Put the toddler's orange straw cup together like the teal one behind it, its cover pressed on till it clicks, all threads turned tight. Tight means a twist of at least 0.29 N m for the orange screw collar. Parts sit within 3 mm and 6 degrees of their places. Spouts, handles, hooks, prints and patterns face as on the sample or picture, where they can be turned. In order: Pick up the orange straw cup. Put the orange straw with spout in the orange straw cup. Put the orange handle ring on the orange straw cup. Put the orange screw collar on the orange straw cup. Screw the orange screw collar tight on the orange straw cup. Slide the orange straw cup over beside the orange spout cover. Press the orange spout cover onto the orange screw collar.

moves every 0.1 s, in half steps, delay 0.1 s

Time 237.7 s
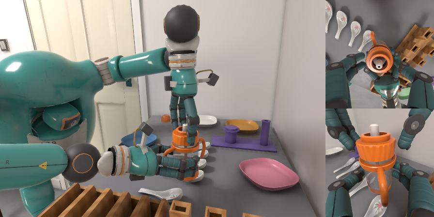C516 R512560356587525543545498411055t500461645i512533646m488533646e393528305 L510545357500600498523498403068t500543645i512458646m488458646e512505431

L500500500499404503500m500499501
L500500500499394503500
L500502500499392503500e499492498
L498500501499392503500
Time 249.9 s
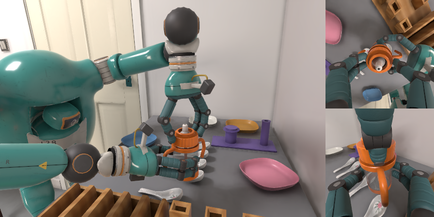C516 R512560356587525543545498411055t500461645i512532646m488533646e393527305 L510546357500600498415499448056t500537646i512464647m488464647e512500432

Lt500474493i500519496m500519496
Lt500465488i500526493m500526493
Lt500467488i500526493m500526493
Lt500466487i500528492m500528492
L500500500500510500500t500466488
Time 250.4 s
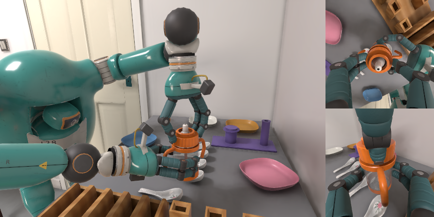C516 R512560356587525543545498411055t500461645i512532646m488533646e393528305 L510547357500600498415499448052t500535645i512465646m488465647e512500432

L500500500500530500500
L500500500499558498500e503500501
L500500500501586497500
L500500500501602497500
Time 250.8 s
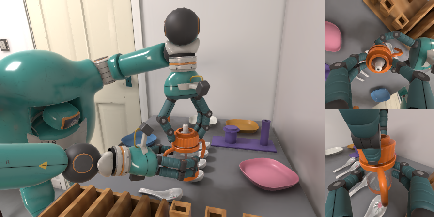C516 R512560356587525543545498411055t500461645i512532646m488533646e393528305 L510547357500600498405500469052t500534645i512465646m488465647e512500432

L500500500501606497500e501502502
L500500500501608497500
L500500500501608497500
L500502500501608497500
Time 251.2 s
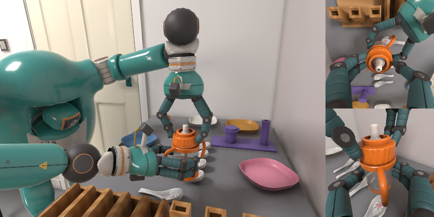C516 R512560356587525543545498411055t500461645i512533646m488533646e393528305 L510547357500600498416501554052t500534645i512465646m488465647e512502432

L500502500501608497500e501504502
L500500500501608497500
L500500500501608497500
L500502500501596497500e500498500
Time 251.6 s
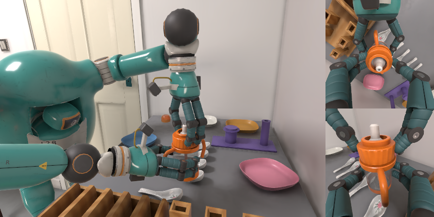C516 R512560356587525543545498411055t500461645i512533646m488533646e393528305 L510547357500600498472502596052t500534645i512465646m488465647e512502432

L501500497501572497500
L501500497500544500500
L500500500500518500500
L500500500
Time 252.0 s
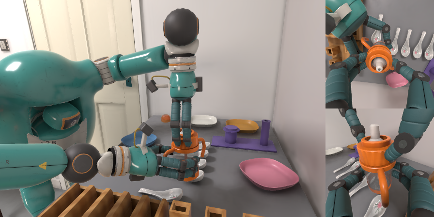C516 R512560356587525543545498411055t500461645i512533646m488533646e392528305 L510547357500600498526502596052t500534645i512465646m488465647e512502432

hold
L500500500500500500500
hold
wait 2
L499500498500524500500
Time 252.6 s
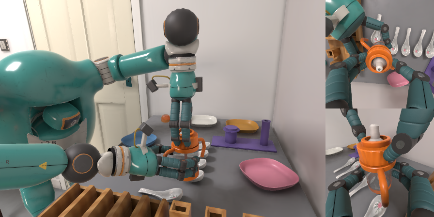C516 R512560356587525543545498411055t500461645i512533646m488533646e393528305 L510547357500600498528501596052t500534645i512465646m488465647e512502432

L499500498499546498500
L500502500499554498500
L500500500500552500500
L500500500500534500500
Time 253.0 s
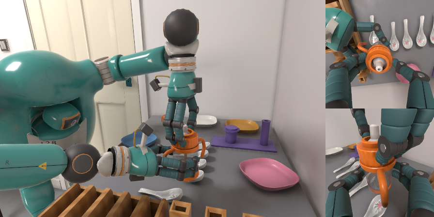C516 R512560356587525543545498411055t500461645i512532646m488533646e392528305 L510547357500600498557502582052t500534645i512465646m488465647e512503432

hold
hold
hold
hold
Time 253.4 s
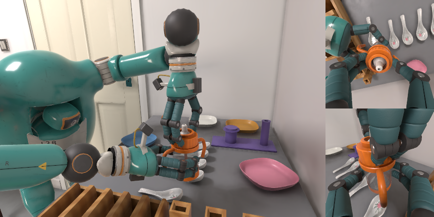C516 R512560356587525542544498410055t500461645i512532646m488533646e392529305 L510547357500600498564502577052t500534645i512465646m488465647e512504432

L499500498500512500500
L499500498502520499500
L498500501502524499500
L498500501500524500500
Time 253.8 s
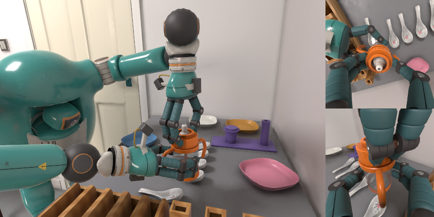C516 R512560355587525542544498410055t500460646i512531645m488532646e392529305 L510547357500600499570501571052t500534645i512465646m488466646e512504432

R499500503500496500500t500537489i500475493m500476494 L500500500500516500500
L500502500500508500500
hold
hold
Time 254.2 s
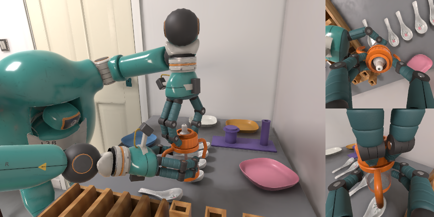C516 R512560355587525542544498410055t500460646i512531645m488532645e392529305 L510547357500600498575501566052t500534645i512465646m488466646e512504431

R498498505500494500500
hold
hold
hold
